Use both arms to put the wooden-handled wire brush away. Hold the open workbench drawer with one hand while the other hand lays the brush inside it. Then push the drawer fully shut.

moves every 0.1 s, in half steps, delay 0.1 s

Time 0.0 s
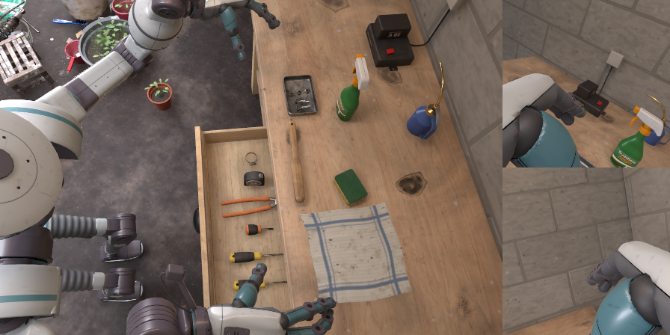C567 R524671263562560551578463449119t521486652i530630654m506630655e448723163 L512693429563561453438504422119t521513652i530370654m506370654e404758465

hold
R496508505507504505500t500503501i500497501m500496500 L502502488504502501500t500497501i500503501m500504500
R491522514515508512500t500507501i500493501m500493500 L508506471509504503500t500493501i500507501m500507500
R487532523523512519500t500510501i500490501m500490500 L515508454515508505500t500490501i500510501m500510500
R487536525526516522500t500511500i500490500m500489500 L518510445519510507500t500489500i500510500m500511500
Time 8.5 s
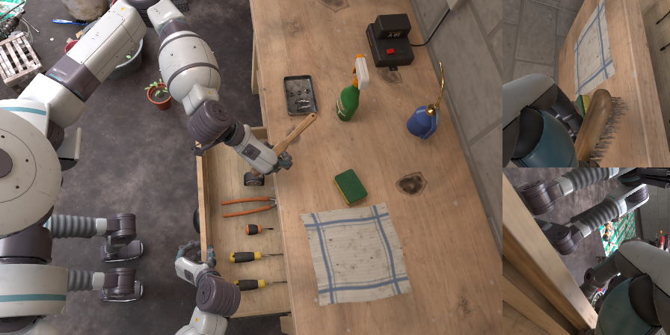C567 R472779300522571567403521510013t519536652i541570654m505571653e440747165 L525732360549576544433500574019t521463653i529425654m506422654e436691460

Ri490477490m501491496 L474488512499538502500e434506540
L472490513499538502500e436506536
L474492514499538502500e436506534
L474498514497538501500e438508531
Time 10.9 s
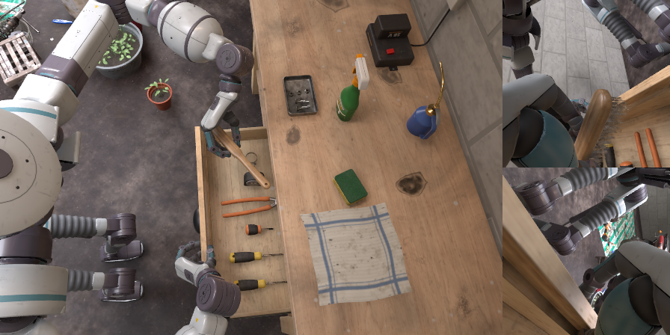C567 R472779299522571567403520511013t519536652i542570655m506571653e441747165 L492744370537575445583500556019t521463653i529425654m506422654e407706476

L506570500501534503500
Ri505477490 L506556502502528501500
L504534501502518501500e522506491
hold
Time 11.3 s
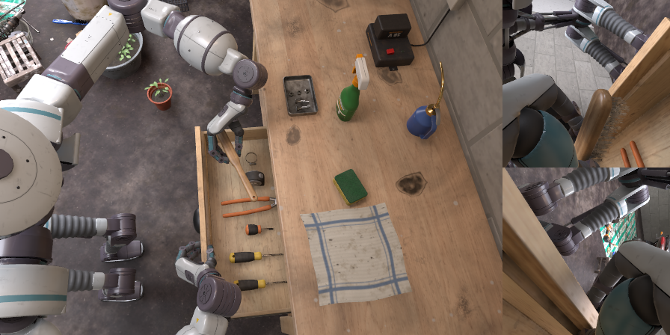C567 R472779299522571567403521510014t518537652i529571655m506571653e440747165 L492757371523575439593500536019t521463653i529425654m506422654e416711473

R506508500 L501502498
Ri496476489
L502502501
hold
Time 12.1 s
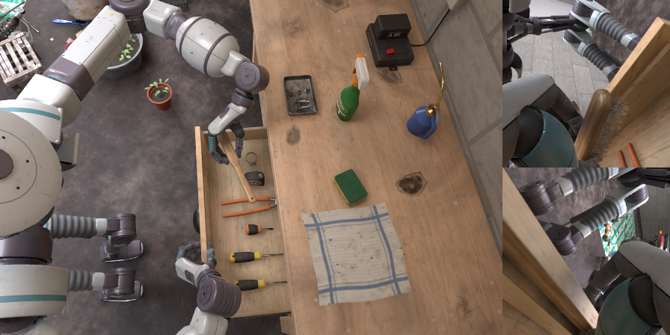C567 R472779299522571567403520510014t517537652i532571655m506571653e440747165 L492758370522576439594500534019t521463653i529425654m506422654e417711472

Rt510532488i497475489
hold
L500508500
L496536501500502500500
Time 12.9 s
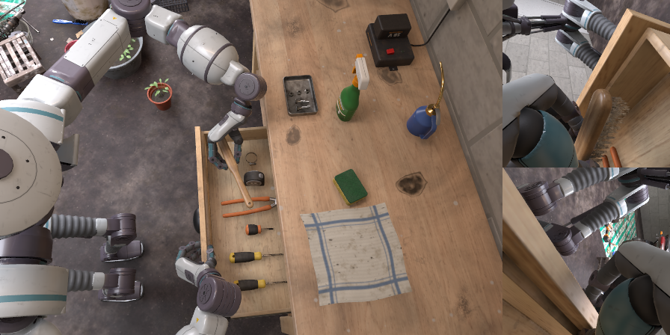C567 R472779299522571567403521510014t517537652i533571655m506571653e441747165 L491771371521576438594500533019t521463653i529425654m506422654e417714472

L500588500501500498500e504530495
L502574501e504524495
L500560500e504520495
L500542500500500500500e503512497
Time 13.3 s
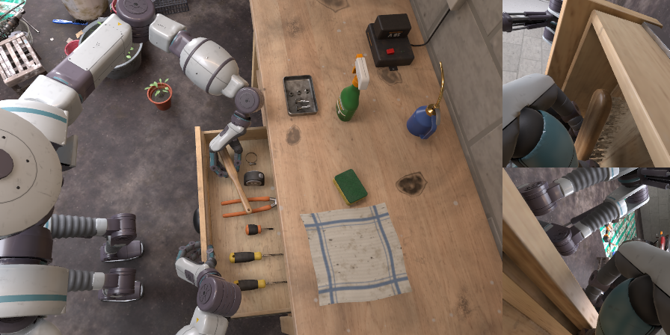C567 R472779299522571567403521510014t517537652i533571655m506571653e441747165 L491788371522575438594500533019t521463653i529425654m506422654e418720471

L502530501
L502520501
L502514501
L502508501
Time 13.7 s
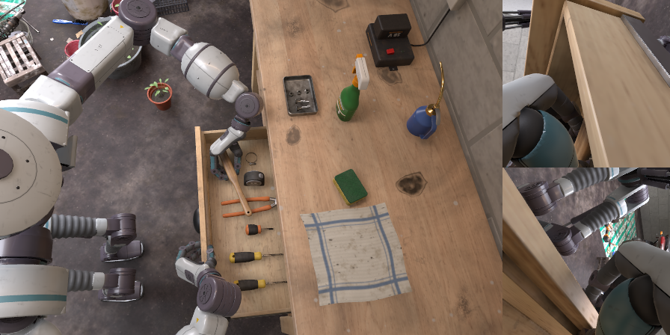C567 R472779299522571567403521510014t517537652i533571655m506571653e441747165 L491794370522575438594500533019t521463653i529425654m506422654e419722470

hold
hold
L502506501t501477493i500515494m501509496
L502504501t500493499i500505499m500503499
Lt500501500i500499500m500499500
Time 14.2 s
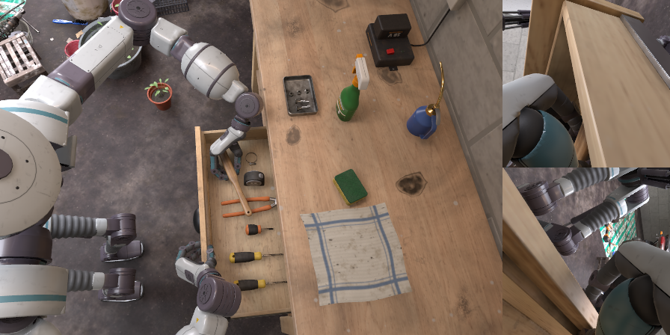C567 R472779299522571567403521510014t517537652i533571655m506571653e441747165 L491794371522575438594500533020t521464653i529425654m506422654e419723470

Rt510532488i496474488
L503502499t500500499i500499500m500499500
Li500498500m500499500
Ri499475489 L500500500t500502499i500496500m500496500
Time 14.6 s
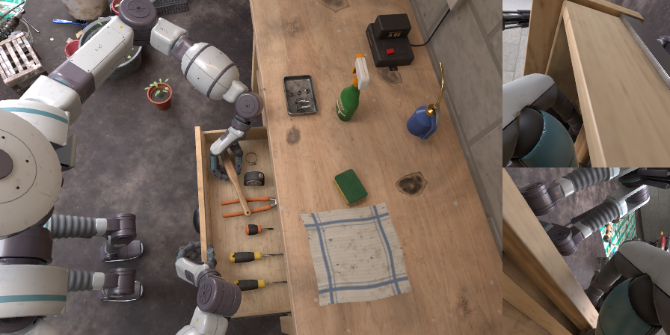C567 R472779299522571567403521510014t517537652i530571655m506571653e441747165 L491794371522575438594500533024t521467653i529424654m506421654e419723470

L500500500t500506500i500489500m500493500
Lt501507500i501487500m500493500
Lt501504501i501492500
Lt500500501i501498500
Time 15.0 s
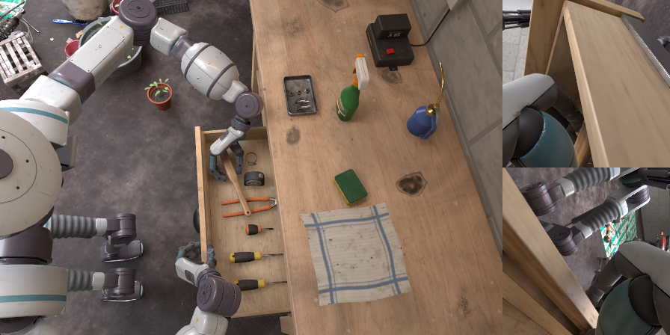C567 R472779299522571567403521510014t517537652i528571655m506571653e441747165 L491794370522576438594500533036t521471652i529415654m506415654e418723470

Li501501501
hold
L500502500
Li500501500
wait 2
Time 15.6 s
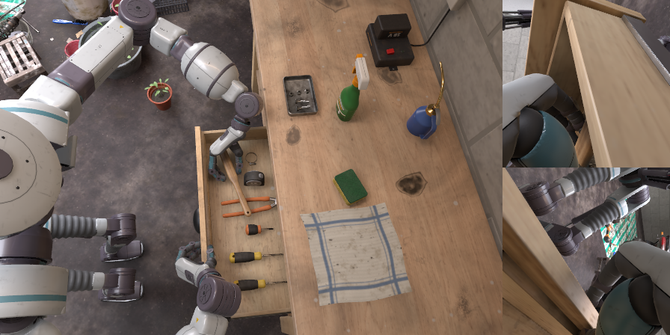C567 R472779299522571567403521510014t517537652i528571655m506571653e441747165 L490794370522575438594500533038t521471653i530413655m506413654e418722470

R502502501500500500500
hold
R502502501t509532488i501476489
hold
R501502498500500500500
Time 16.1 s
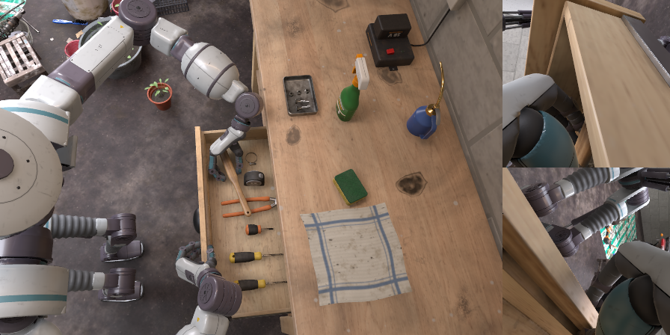C567 R472779299521571567403521509013t518537652i531571655m506571653e441747165 L491794371522575438594500533038t521471653i530413655m506413654e418722470

R503504497t506533488i490475488m501493497
Li501500500
hold
Ri496476489
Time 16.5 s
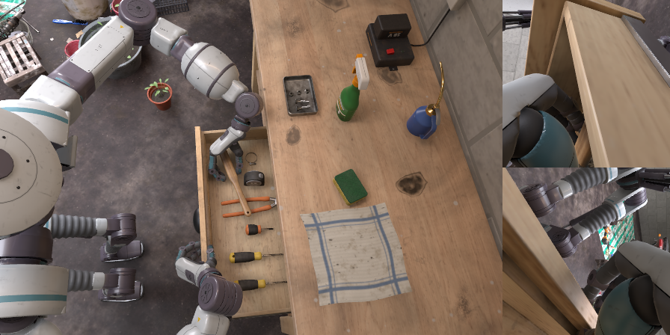C567 R472779299520571567402520508013t518536652i532570655m507570653e441747165 L491794370522576438594500533038t521471653i530413655m506413654e418722470

Ri498477490
Rt504521494i496485494m500496498 L502490501
Rt499504499i495497499m500499500 L503460499
Rt500499500i501500500m500501500 L503426499
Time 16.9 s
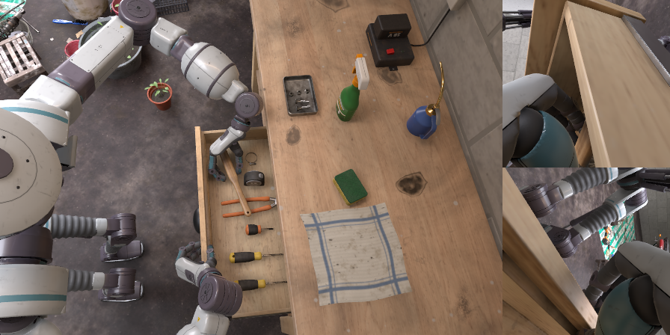C567 R472779299520571567402520508014t518536652i529570655m507570653e441747165 L491793371522576438594500533038t521471653i530413655m506413654e418722470

Ri501501500 L500404500e493462508
R501492496501504498500t500499500m500501500 L496396501500498500500i499500500
R503468486501504498500i500500499m500501500 L488394504498494499500
R502438477501504498500t500496500i500503500m500504500 L467412509498488499500
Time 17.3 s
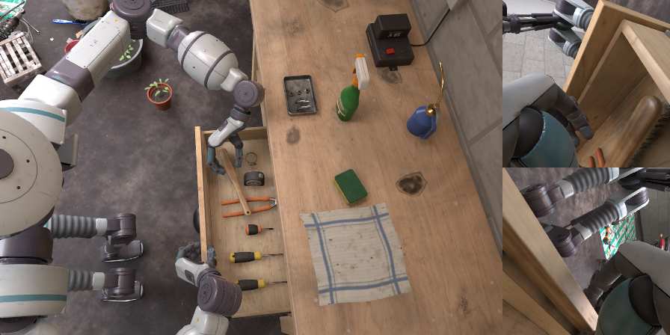C567 R472779299521571567402520509017t517534652i531572655m507572653e441747165 L491778370522576438594499533038t521471653i530413655m506413654e416716472

R495412473t502494500i500510499m500511500 L434450518495476496500e400478536
R485398476t503492501i499517499m499515501 L409486527494468494500e356480543
R476394485t503491501i499516500m499514501 L397500531492464493500
R475394493i499509500 L400504529492462493500
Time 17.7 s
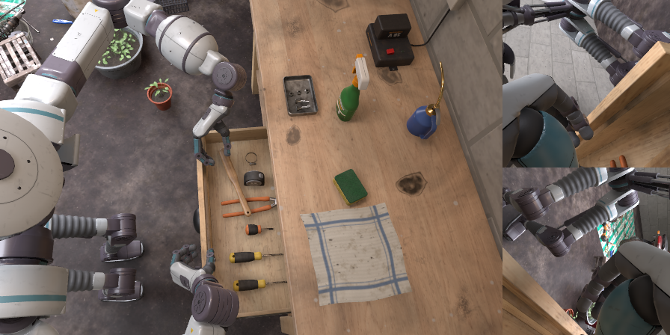C567 R471762294523571567403521511033t519528653i531582654m507583654e439739161 L479763374534574442588498548038t521471653i530413655m506413654e397711479

R474396497500498500500t501497500 L401506528491462495500
R475402499t501501500 L401506528491464495500
R477420500 L401506528494464494500
R484444498e514474503 L411512529494462494500e326470475
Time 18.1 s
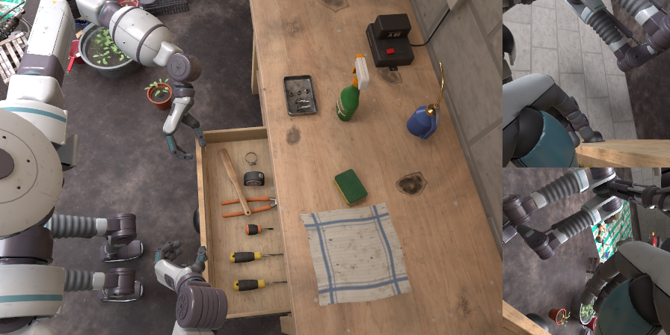C567 R466741293524571567403522511047t521523653i530591654m506591654e442731160 L460764380552569450572497570038t521471653i530413655m506413654e361707483

R492472499t500501500 L436528530494462494500e355478466
L465550532492464493500
R504502501 L490570535494464494500
L503582537494464494500
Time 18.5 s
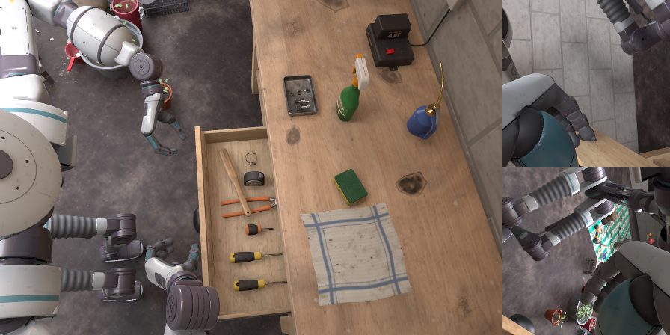C567 R463733292523570567403522511046t521524653i530591654m506591654e444728161 L447769387568563463550497587038t521471653i530413655m506413654e330701477

L508584537493464495500
L509576535495466496500e481524493
L507562526498472495500e479536492
L506544519499480496500e481534493
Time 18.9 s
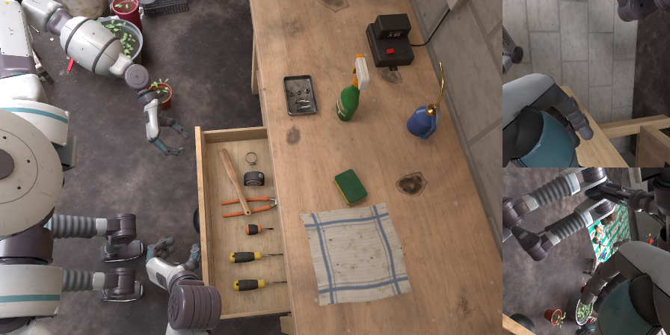C567 R464733293523570567403522511046t521525653i530591654m506591654e444728161 L448786395578559479526500597038t521471653i530413655m506413654e324702475

L503522510
R500500500
hold
hold
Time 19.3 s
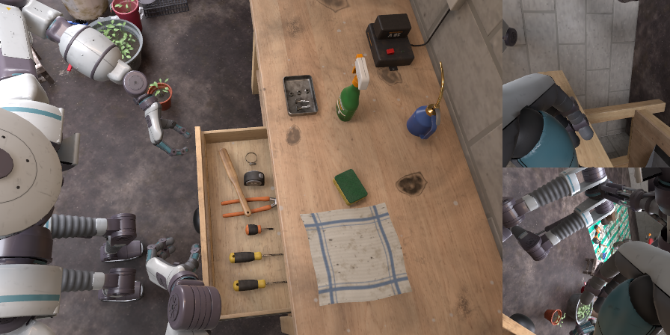C567 R464733293523570567403522511046t521525653i530591654m506591654e444728161 L449791398581557486517500599038t521471653i530413655m506413654e322707474

hold
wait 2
L501498498
hold
hold
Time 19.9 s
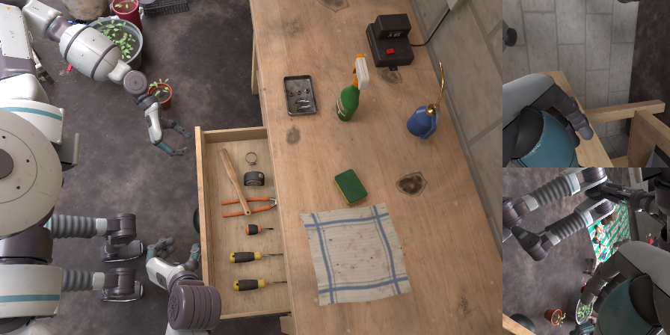C567 R464733293523570567403522511046t521525653i530591654m506591654e444728161 L449791398580558486517500598038t521471653i530413655m506413654e322707474

hold
L513500488498500499500t500497500i500503500m500502500
L532500477t500494500i500505500m500505500
L552500479i500506500
L568502489t500495500i500506500m500505500
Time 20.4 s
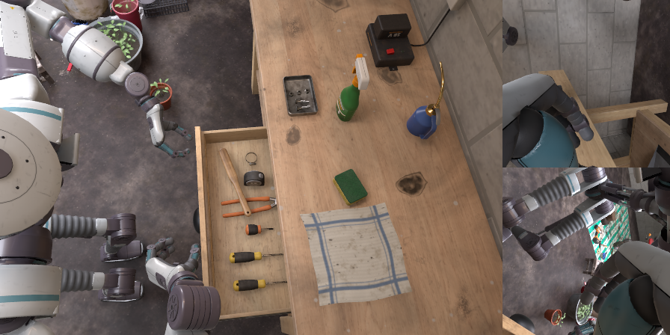C567 R463733292523570567403522511046t521525653i530591654m506591654e444728161 L451791396581557486517500598035t521470653i529415655m506414654e327707476

L581500500t499497500i500506500m500505500
L604502506t495500501i500506500m500505500
L615502510t494499500i500506500
L615502510t494498500i500506500m500505500
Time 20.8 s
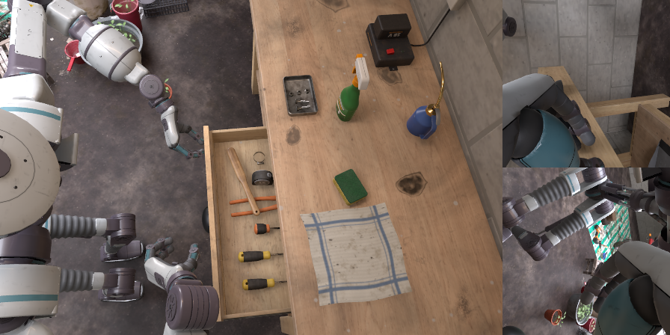C567 R463733293523570567403522511046t521525653i530591654m506591654e444728161 L466791394580558486517500599020t527462653i529423655m506420654e343709481

L611500511t495497500i500506500m500505500
L608500512i500506499
L610502514t496497500i500506499m500505500
L612502515t497497500i500505500
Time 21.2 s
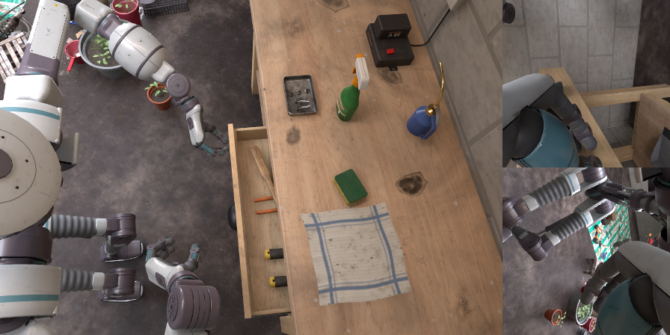C567 R463733293523570567403522511046t521525653i530591654m506591654e444728161 L487791396580558485518501598011t525458653i529431655m506423654e363710483

L613502516t497497500m500505500
L612502515t498497500m500505500e588516492
L607502516t498497500e576528489
L599502515t499496500m499506500e566534488
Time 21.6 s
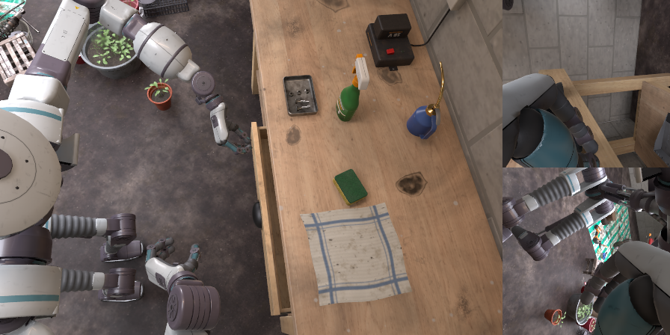C567 R463733292523570567403522511046t521525653i530591654m506591654e444728161 L507791398580557484519501598004t523454653i529435655m506424655e381712482

L586502514t499496500e558530487
L572502512t500496500m500506499e546522489
L558502510m500507499e536522490
L547502511m500507499e529516491
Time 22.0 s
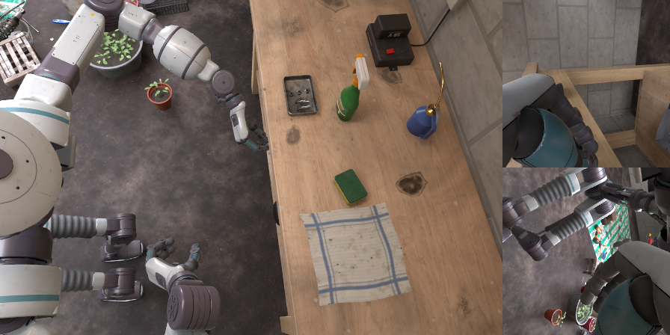C567 R463733292523570567403522511046t521525653i530591654m506591654e444728161 L523791399580557484519501598001t522451653i529434655m506426656e393718480

L538504512
L533504510m500508499
L523502506m500508499
L516500508t500495498i500504498m500502499
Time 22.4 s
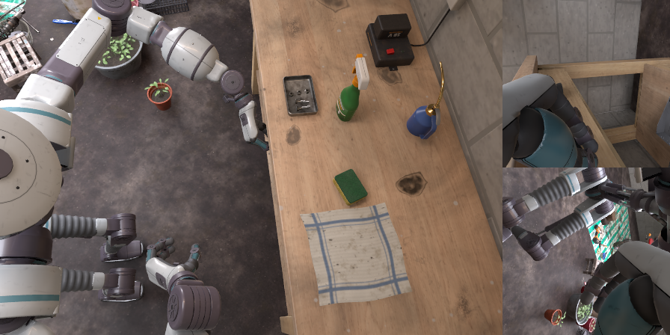C567 R464733293523570567403522511046t521525653i530591654m506591654e444728161 L530791400580557484519501598000t522450654i529434655m506431655e398721478

L518500509
L518500509t500495499i500504499
hold
hold
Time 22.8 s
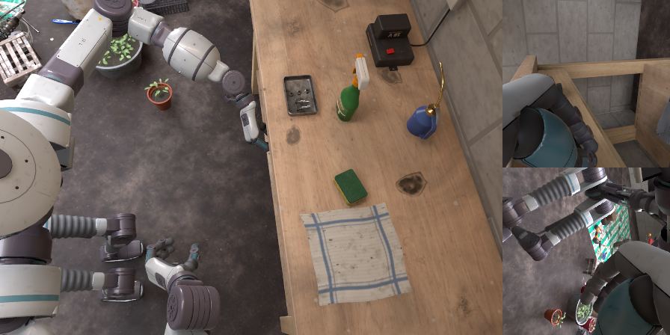C567 R463733292523570567403522511046t521525653i530591654m506591654e444728161 L530791400580557484519501598000t521449653i530434655m506431654e398721478

L483494505
L451492501t500503500i500498500m499497501
L417492493t500515500i500486501m500487501
L404488488t500521500i500480499m500481500
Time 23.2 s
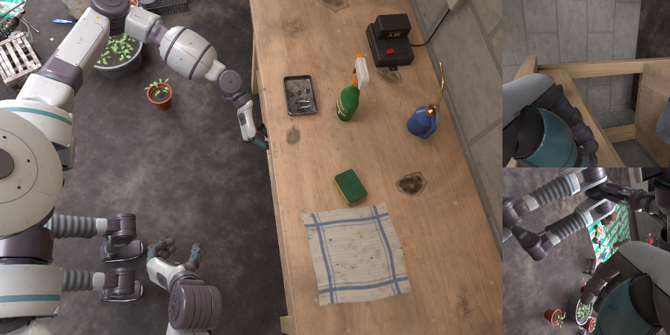C567 R464733293523570567403521511046t521525653i530591654m506591654e444728161 L526791400581557485518500598000t521449654i530434655m506431654e394720479

L404488488t500519500i500482500m500485500
L412490489i500489499
L428494493
L446494495
